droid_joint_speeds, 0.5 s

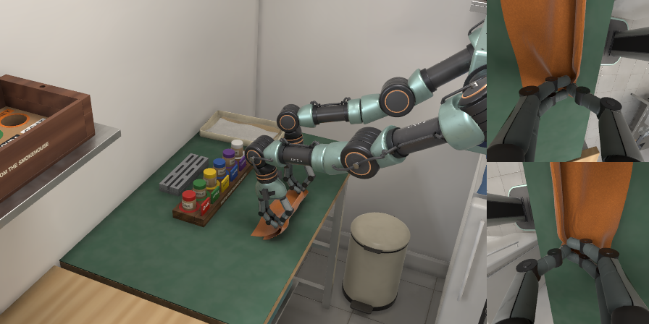R joints 44 -13 31 -3 -89 11, 544 -90 57, -25 7 -97, 97 0 -25, 0, tips 0 -4 142, 12 7 145, -12 5 144. L joints 44 -12 30 -5 -90 11, 544 101 58, -26 -3 -97, -97 0 26, 0, tips 0 7 142, 12 -4 145, -12 -6 144. Torso joints 869. Base. Camera 98 1353 1106, 34 -77 -54, -91 -42 2

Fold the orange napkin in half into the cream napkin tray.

[-0.04, 0.01, -0.02, 0.04, -0.05, -0.01, 1.00, 0.000, 0.000, 0.000, 0.000, 0.000, 0.000, 0.000, 0.000, 0.000, -0.09, 0.01, 0.07, 0.04, -0.07, -0.03, 1.00, 0.000, 0.000, 0.000, 0.000, 0.000, 0.000, 0.000, 0.000, 0.000, 0.000, 0.000, 0.000, 0.000]
